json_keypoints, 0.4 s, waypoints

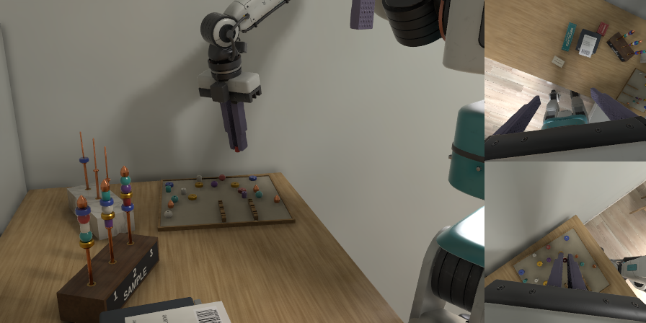R 101 -612 115, -25 -7 -97, -27 96 0, 11. L 369 -51 404, 0 0 -100, 0 -100 0, 128. Base. Camera 770 158 416, -63 -71 -32, -75 66 0
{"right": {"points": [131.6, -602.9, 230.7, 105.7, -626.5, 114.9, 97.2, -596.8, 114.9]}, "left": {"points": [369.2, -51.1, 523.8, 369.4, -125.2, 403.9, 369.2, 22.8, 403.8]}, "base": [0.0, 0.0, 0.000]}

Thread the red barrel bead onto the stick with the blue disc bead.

{"right": {"points": [200.7, -600.7, 266.2, 182.2, -628.7, 150.1, 167.3, -605.6, 150.2]}, "left": {"points": [369.4, -50.1, 523.6, 369.5, -124.1, 403.6, 369.4, 23.9, 403.5]}}
